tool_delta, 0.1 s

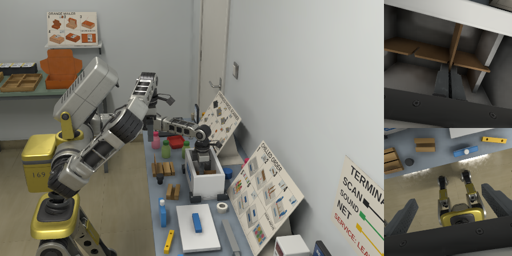R -150 648 1302, 0 100 0, 16 0 -99, 110. L 67 936 1461, 0 100 1, 16 1 -99, 2. Base. Camera 1019, 1 44 90, 100 -3 0

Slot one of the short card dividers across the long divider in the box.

R500500500 L500500506500500500498
